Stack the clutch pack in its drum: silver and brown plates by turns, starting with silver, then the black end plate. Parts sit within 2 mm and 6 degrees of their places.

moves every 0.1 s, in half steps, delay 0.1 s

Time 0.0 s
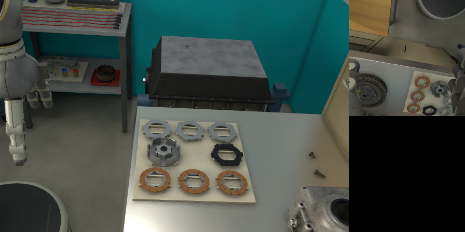C539 R430624392500600500484500599152t500408676i530590678m500590678r470590678e354518444

hold
B504500498
B515500493
B530500487
B543499481
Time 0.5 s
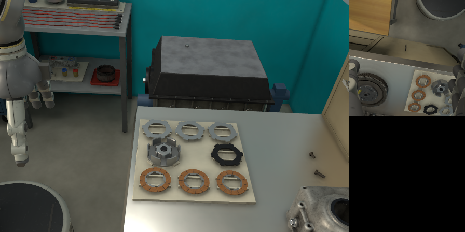C539 R432624391500600500485500599152t500408676i530590678m500590678r470590678e357518445

B551499476
B556499475
B558499475
B555499475
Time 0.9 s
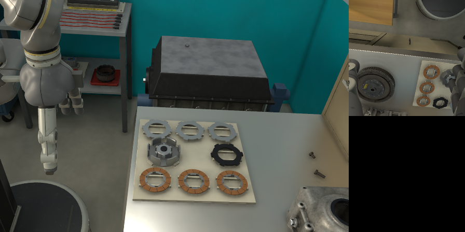C539 R450624387500600500492500600152t500408676i530590678m500590678r470590678e377518445

B548499478
B537499483
B524499490
B510500497
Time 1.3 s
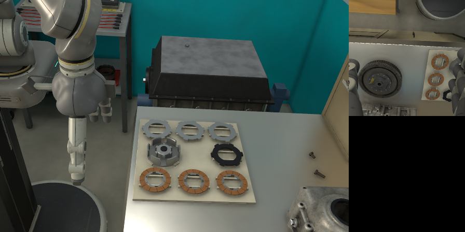C539 R465624381500600500499500600152t500408676i530590678m500590678r470590678e396518445

hold
hold
hold
hold
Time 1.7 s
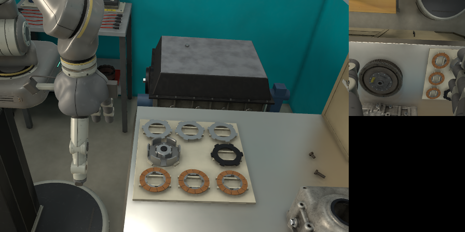C539 R465624381500600500499500600152t500408676i530590678m500590678r470590678e399518444

hold
hold
hold
hold
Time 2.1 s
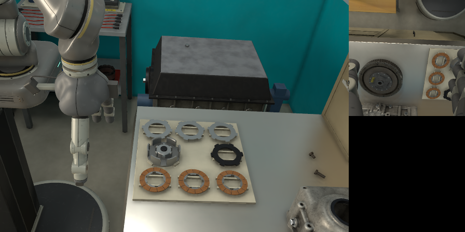C539 R465624382500600500499500600152t500408676i530590678m500590678r470590678e399518445

Ri500502499r500502499
Ri500511495r500511495
Ri500517491r500517491
Ri500523487r500523487
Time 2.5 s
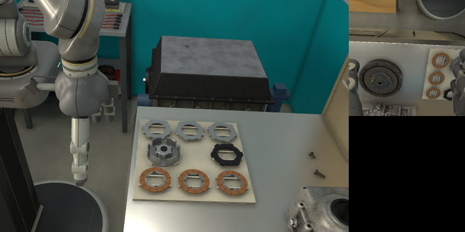C539 R465624381500600500499500600152t500408676i530596676m500590678r470596676e399518445

Ri500521487r500521487
Ri500518487r500518487
hold
hold
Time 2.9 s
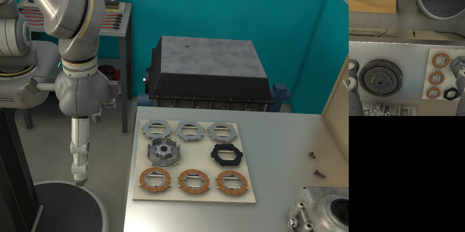C539 R465624381500600500499500600152t500407676i530622660m500590678r470622660e399518445

Ri500504496r500504496
R503502505t500509500i500503497m500492500r500503497
R509508516500502500500t500512500m500488500
R518516534t500511500m500489500
R531524555500504500500t500509499m500490499
R542536571500506500500t500508499m500491499
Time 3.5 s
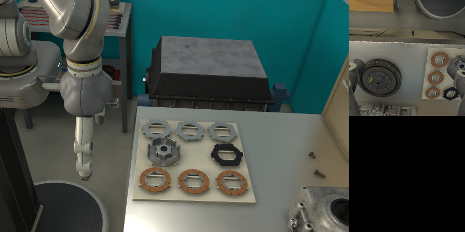C539 R467626385500600500500500600137t500418677i530621660m500579679r470621660e399518445

R549546584500508500500t500507499m500496499
R552552591500508500500t500500501m500497500
R554556593500508500500t500505502i500501499m500485502r500501499
R554556593500506498500t500502500i500504497m500499500r500504497
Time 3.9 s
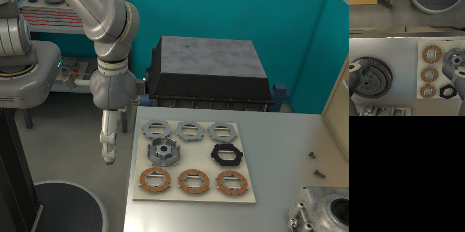C539 R476634400500600500505500600122t500426676i530621660m500571678r470621660e403518446

R552554591502506498500t500502500m500498501
R552554591502508498500t500501499m500507499
R554556593500508498500
R554556593500508498500
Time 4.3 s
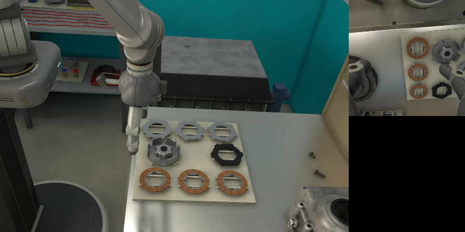C539 R490648424500600500512500599117t500427677i530624658m500567679r470624658e412521443

R552556593502508498500e564528483
R552556591502508498500e567532488
R554556591500508498500e573534499
R554554593500508498500
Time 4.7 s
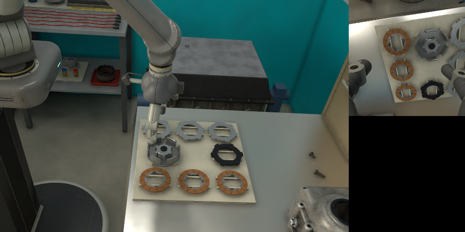C539 R501661444499600501518499598119t500428676i530625657m500570678r470625657e427527440

R552554593500506498500
R555554589500506498500
R554556591500508498500
R554556591500508498500
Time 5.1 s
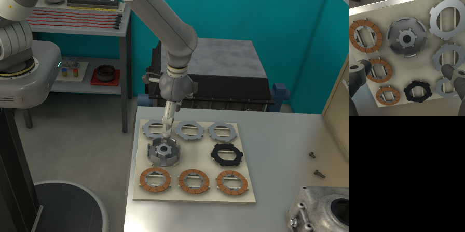C539 R513674465500600501524499597119t500428676i530625657m500570678r470625657e445536444

R554554591500508498500
R549554584500508498500
R545554577502506498500
R536548560502504498500
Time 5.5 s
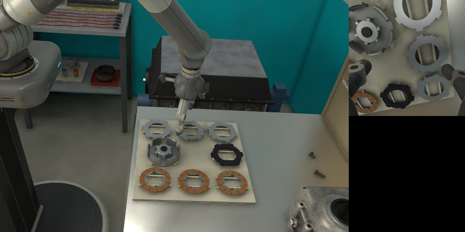C539 R524685483499600501529500596119t500428676i530625657m500570678r470625657e461548454

R524538537
R513528517501502496500
R505518505
R500508500
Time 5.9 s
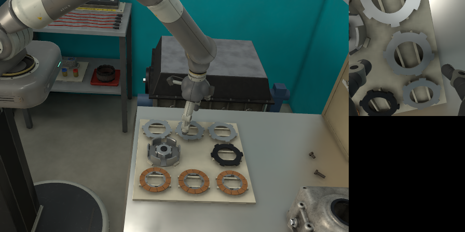C539 R530695495500600501532499595119t500428676i530625657m500570678r470625657e469556460

hold
hold
hold
R502510502
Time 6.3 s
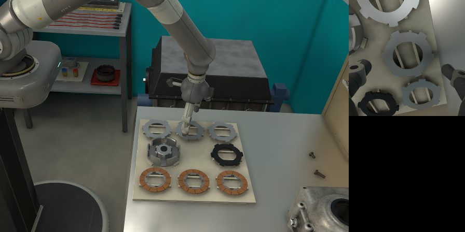C539 R530696495501600501533498595119t500428676i530625657m500570678r470625657e469557460

R501522506
R501534504
R502538502
R500538500500500500500
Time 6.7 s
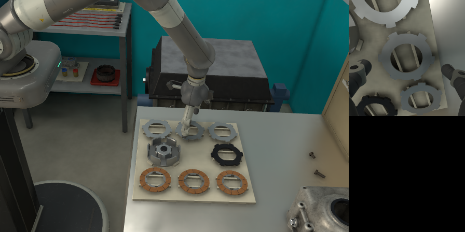C539 R531701496501600501533499595119t500428676i530625657m500570678r470625657e471560461

R500536500
R500528500
R500518500
R498508500
